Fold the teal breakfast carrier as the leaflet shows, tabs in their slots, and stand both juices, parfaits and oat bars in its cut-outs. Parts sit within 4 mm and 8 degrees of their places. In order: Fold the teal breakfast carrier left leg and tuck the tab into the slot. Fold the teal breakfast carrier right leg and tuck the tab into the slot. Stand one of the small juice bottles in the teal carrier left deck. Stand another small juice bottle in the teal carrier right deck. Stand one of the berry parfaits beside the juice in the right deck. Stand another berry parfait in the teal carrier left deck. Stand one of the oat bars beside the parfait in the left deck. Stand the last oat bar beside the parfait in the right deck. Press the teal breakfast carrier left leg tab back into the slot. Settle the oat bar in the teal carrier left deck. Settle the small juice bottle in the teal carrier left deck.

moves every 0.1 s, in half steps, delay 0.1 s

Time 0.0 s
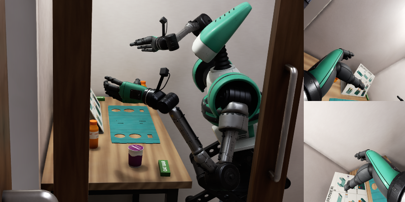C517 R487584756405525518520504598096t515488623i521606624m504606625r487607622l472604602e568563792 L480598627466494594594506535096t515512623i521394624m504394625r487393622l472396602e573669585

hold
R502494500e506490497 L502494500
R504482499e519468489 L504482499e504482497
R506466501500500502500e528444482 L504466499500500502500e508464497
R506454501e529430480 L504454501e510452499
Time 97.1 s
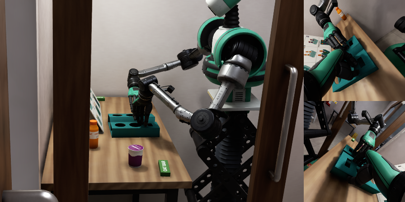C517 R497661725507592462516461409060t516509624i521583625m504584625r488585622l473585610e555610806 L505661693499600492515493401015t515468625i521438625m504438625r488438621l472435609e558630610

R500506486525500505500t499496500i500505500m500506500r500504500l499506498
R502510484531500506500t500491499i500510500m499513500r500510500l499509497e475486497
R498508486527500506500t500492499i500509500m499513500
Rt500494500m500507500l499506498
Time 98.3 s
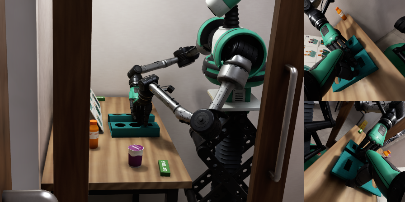C517 R497663722503599486518485403079t515500624i521593626m504595625r488594621l472593608e550607805 L505661693499600492515493401015t515468625i521438625m504438625r488438621l472435609e558630610

R499502494i500496500
R499502494502500500500t501510501i500497500
R499502494t501510501i500498500m500501500
R501502492502500500500 L500522498
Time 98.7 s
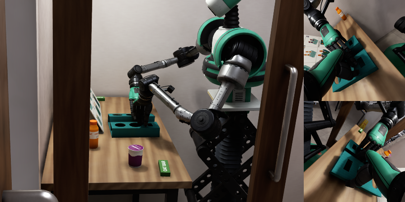C517 R497663721503599487517487402080t515499624i521593626m504594625r488593621l472593607e550607805 L505661693499600492515493401015t515468625i521438625m504438625r488438621l472435609e558630610

Rt500509501
R499502496500500500500
hold
hold
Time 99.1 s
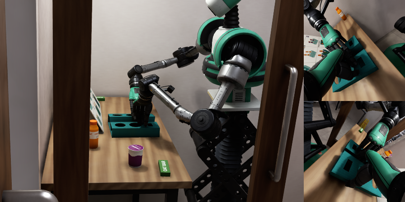C517 R497663721502599488518488402081t515498624i521593626m504595625r488593621l472593607e549607804 L505661693499600492515493401015t515468625i521439625m504438625r488438621l472435609e558630610

R499502496502500500500t501509501
R499504496504500501500i500498500 Li501482502
R499506496506500501500t501508501i500499500
R499506496508500501500m500501500
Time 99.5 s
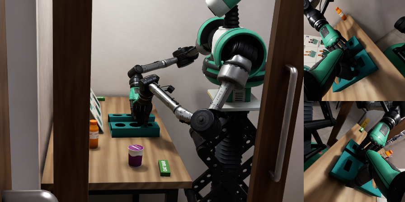C517 R497663721502599490518490402081t515498624i521593626m504595625r488593621l472593607e549607804 L505661693499600492515493401015t515468625i521439625m504438625r488438621l472435609e558630610

R499506496506500501500 Li501482503
R499508494506500501500t500507501
R499508494506500501500 L500522498m499499501
R499508494506500501500 Lm499498501
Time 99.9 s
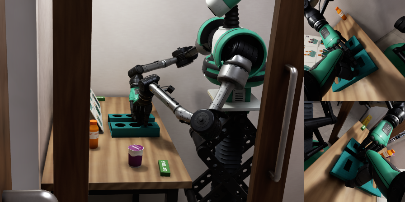C517 R497664720501600495518495402081t515498624i521593626m504595625r488593621l472593607e548607804 L505661692499600492515493401014t515468625i521438625m504440625r488438621l472435609e558630610

Li501483504
hold
Lm500497501
Lm500497500
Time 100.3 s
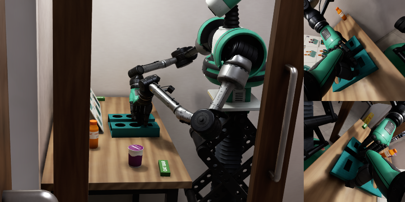C517 R497665720500600498518498402082t515497624i521593626m503595625r488593621l472593607e547607803 L505661693499600493515493401014t515468625i521438626m504439625r488438621l472435609e558630610

Rt500509501i500498501
R499502496t500511501i500497501m501501500
R501502494i499496501 L500522500
R501504492504500499500
R499504492508500501500t501511501m500501500 Li500483502
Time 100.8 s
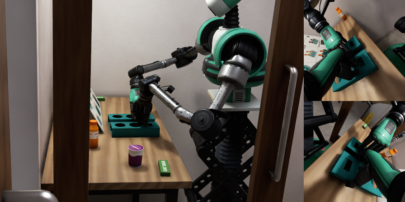C517 R497665720500600499517499402081t515497624i521593626m504594626r488593621l472593607e547608803 L505661692499600493515493401015t515468625i521438626m504439625r488438621l472435609e558630610

R499506494508500501500i500497500r500497501 Lm500497501
R499506494508500501500
hold
Rr500498500
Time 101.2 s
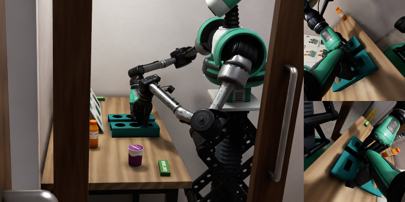C517 R497666720499600504517504402081t516498624i521593626m504594626r488593622l472593607e546608802 L505661693499600493515493401015t515468625i521438625m504438625r488438621l472435609e558630610

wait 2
Rt500517501i500494500m500500499r500497500
R500504498504500499500t500519501i500492501 Li501484503
Rt500521501i500491501m500498500r500496500l500499501
Ri500491501m500497500l500498501
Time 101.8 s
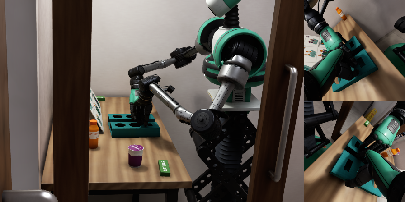C517 R497666720499600505517505402079t515499624i521592626m504594625r488593622l472593607e546608802 L505661693499600493515493401015t515468625i521438625m504438625r488438621l472435609e558630610

Rt501520500r500495500
Ri500491500 Lm500499500
hold
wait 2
L500498498498500500500
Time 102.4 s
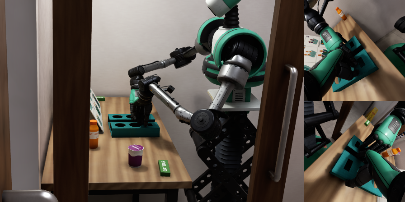C517 R497666720499600505517505402078t516499624i521592626m504593626r488592621l472592608e545608802 L505661693499600493515493401015t515468625i521438625m504438625r488438621l472435609e558630610

L500496498496500499500
L500490500m500501500
L502482500
L500484502i500507499
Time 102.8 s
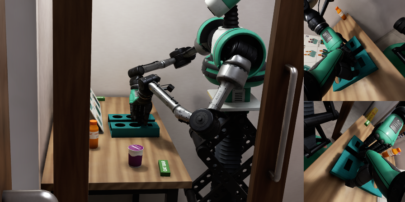C517 R497666719499600505518505402078t516500624i521592625m504593625r488592621l472592608e545608802 L505660692500600491515491401023t515468625i522424628m504437625r488438621l472435609e557630610

Li499514498
Rt499519500r500495501 L500500500i499513498
Li499508498
R502502502 L502500500i500503499
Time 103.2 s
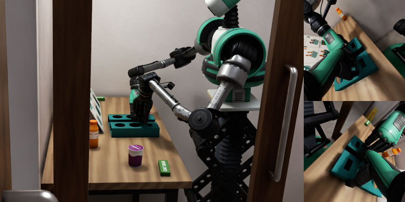C517 R497666719499600505518505402078t516500624i521592625m504593625r488592621l472592608e545608802 L505658692500600491515491402017t515468625i521435627m504438625r488438621l472435609e556629610

R510502503 L510500501
R519502503 L519500503
R525500505 L523500505
R523500505t498519500i501490501m500497500r500496500 L521500505
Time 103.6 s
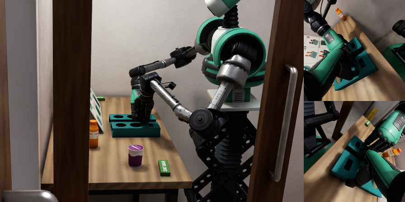C517 R499666720499600505517506402078t516500624i521592625m504593625r487592622l472592608e547607803 L507657693500600491515491402015t515468625i521438626m504438625r488438621l472435609e557629610

R514500502 L512500502
hold
hold
L500500500
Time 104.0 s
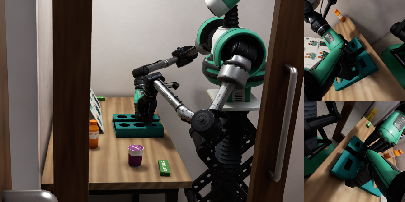C517 R502666720499600505517505402078t516500624i521593626m504593625r487593622l472592608e548607804 L510657693500600491515491402015t515468625i521438626m504438625r488438621l472435609e559630609

hold
hold
Rt497519500l501499500
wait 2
R500500500498500500500t498509501i500495501m500498500r500498500l500500501
R500498502496500501500t501500500i500500501m500499500r500499500
